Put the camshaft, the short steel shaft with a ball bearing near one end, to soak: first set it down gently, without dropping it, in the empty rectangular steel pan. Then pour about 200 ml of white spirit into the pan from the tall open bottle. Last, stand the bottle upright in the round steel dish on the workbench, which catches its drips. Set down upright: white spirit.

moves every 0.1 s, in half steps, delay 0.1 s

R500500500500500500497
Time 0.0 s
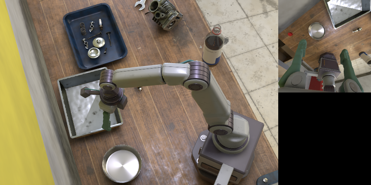C562 R467829404499600499544501590100

R502510510500502500500
R506528530502508499493
R512548552500514497500
R517564573499518498495
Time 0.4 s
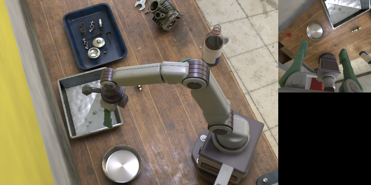C562 R468833409500600500547500588093

R518574585500520500500
R520578591503522500495
R520576591503522500500
R520576594500524500495
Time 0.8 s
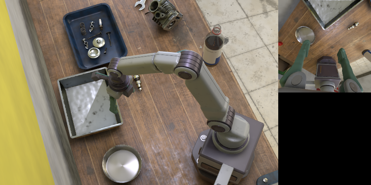C562 R472849427500600500561500580083

R520578594500524500500
R521578593500524500495
R520578594503522500500
R520578594503522500495
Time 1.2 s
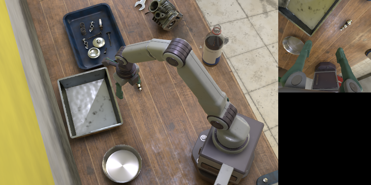C562 R476866448500600499574501567073

R517580591503522500500
R516582589503522500493
R514584583502520499500
R515582573500518500495
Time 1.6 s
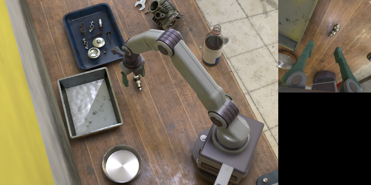C562 R480884468500600500584500554061

R511570554501514502500
R505554531503508500500
R499532513503504500500
R499514506
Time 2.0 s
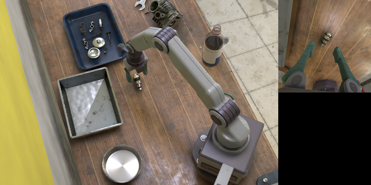C562 R483898477500600499588500547056

R498502501
hold
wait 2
R502506499500504500500
R503516498500512500496
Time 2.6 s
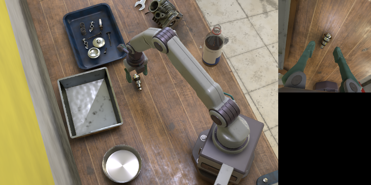C562 R482899478500600500588500547056

R506528498500518500500
R506538498500520500494
R503548498500516500500
R500552500500508500500
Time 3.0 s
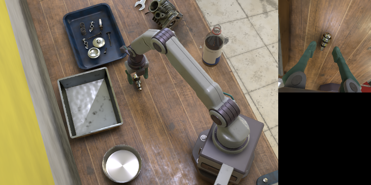C562 R483905477500600500593500536049

R500542500
R500530500
R500516500
hold
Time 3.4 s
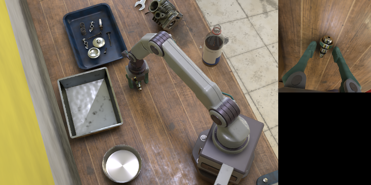C562 R484914477500600500594500533049

hold
R500498500500502500460
R500498500500502500460
R500500500500500500460
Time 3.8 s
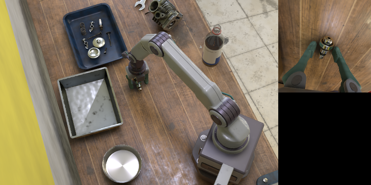C562 R484915477500600500595500532049

R500500500500500500461
hold
hold
hold
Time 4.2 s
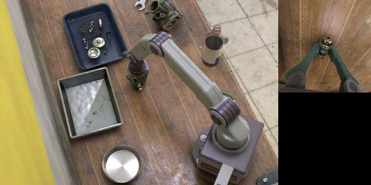C562 R484915477500600500595500532023

hold
R500474500
R499444498
R491416494500502500500
R478404483500506500500
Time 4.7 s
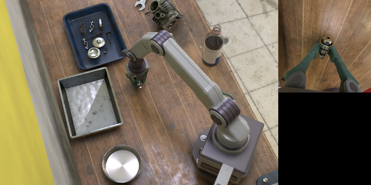C562 R483909477500600500595500532023

R451424461500514500500
R422456438499520498500
R407482426500524500500
R404494426500526500500
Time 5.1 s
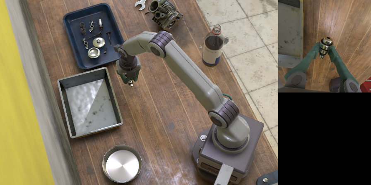C562 R473893469500600500597500523023

R403500424500528500500
R403502424501526502500
R405506428500526503500
R411512433500524503500
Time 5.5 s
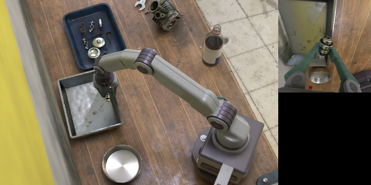C562 R452892452501600501600499503023

R437528452498518501500
R462538470500510500500
R485528489
hold
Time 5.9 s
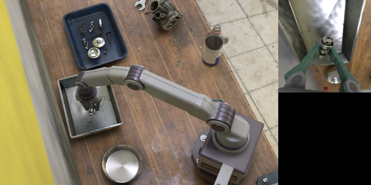C562 R438898441501600500599499490023

R500500503
hold
R500502500
R500516500
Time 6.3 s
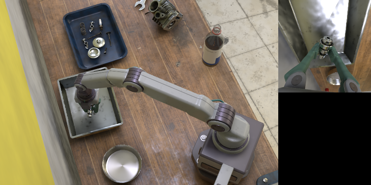C562 R437899441500600500599500490023

R500530500
R500544500
R500548500
R500542500
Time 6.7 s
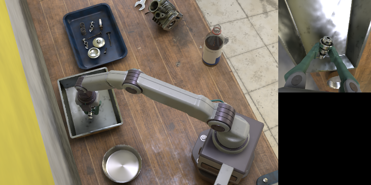C562 R437905441501600500599499490023

R500528500
R500514500
hold
hold
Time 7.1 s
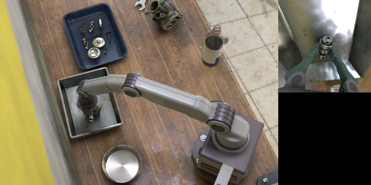C562 R438912441500600500599500490023

hold
R500500500
R498504501
R498508501
R500510500
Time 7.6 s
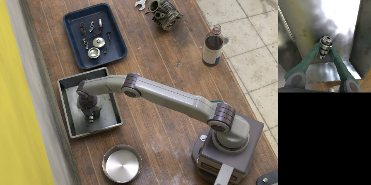C562 R437913441500600500599500490023

R500510500
R500498500
R502498499
hold
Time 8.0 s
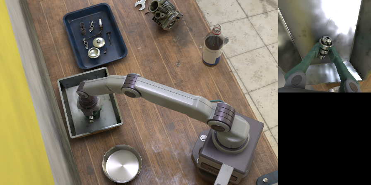C562 R437913441500600500599500490023

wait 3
R500500500
R500502500500500500525
hold
hold
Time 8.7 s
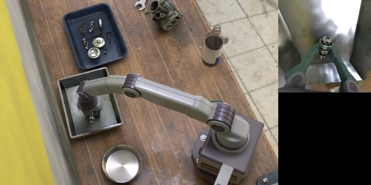C562 R437913441500600500599500490022

hold
hold
hold
hold
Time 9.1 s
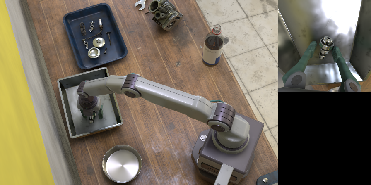C562 R437914441500600500599500490048

hold
R498474501
R497444502
R495416503500500503500
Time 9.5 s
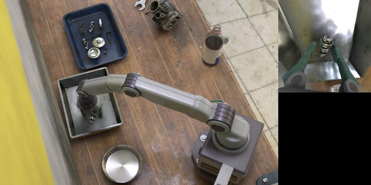C562 R437910441500600500599500490048

R495402503497500507516
R492410513495502521500
R491430529495504535524
R495456545502508540500
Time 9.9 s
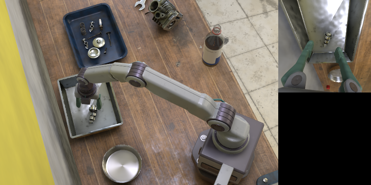C562 R436891443489599498599511489067

R503476557509512540511
R518486571517516535500
R530486581522520528510
R537486574524520520500
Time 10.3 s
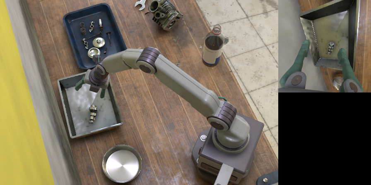C562 R438885457462592509590539482088

R540488560521516512500
R540490550519514509500
R541490547518514505505
R543492543518512502500
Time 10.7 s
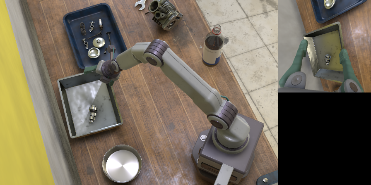C562 R446882470456585528583550478098

R548492540518512497500
R547492535515512497500
R546492534516512498500
R566490544521516495500
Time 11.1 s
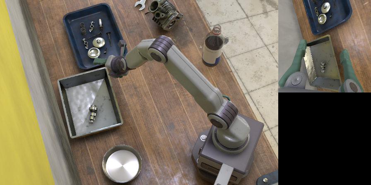C562 R456880478460581542582553476099

R591486556527522490500
R611488557528526485500
R617490547528526480500
R621492540527526476500
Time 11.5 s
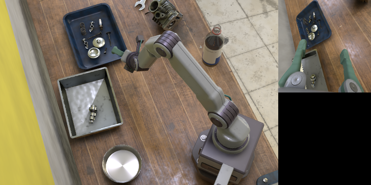C562 R476878490474574562582551473099

R622494531526526474500
R628496525524526471500
R628496518521526468500
R628498508522526465500
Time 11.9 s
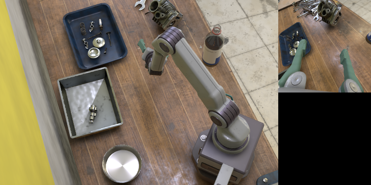C562 R503876496501563577585540466099

R628498501520524462500
R626500492518522460500
R624504486519522457500
R613510479517520458500
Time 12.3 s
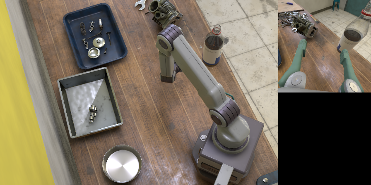C562 R531876496530547583587521456099

R598514475514516461500
R575516474511510468500
R549516480507504475500
R526510489504502488500
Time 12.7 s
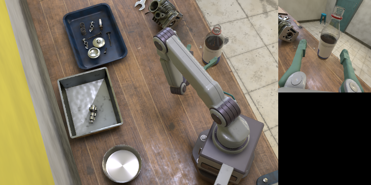C562 R550879491548528583586503449099

hold
R502502499
hold
R501500502
R509502513
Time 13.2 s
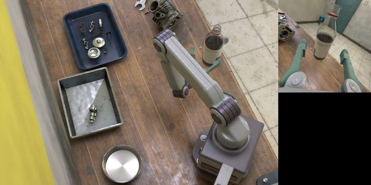C562 R552880490550526583586500449099

R520508528
R526512540
R529514548
R529514548
